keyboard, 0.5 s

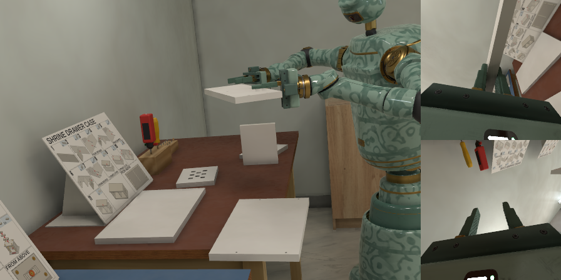R 75 196 2028, -90 0 -44, 44 -2 -90, 50. L 115 180 1461, -100 -1 0, -1 100 -2, 17. Base. Camera 1297, -2 21 98, 99 11 0

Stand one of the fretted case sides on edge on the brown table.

L> x17 B 58 61 -2.8
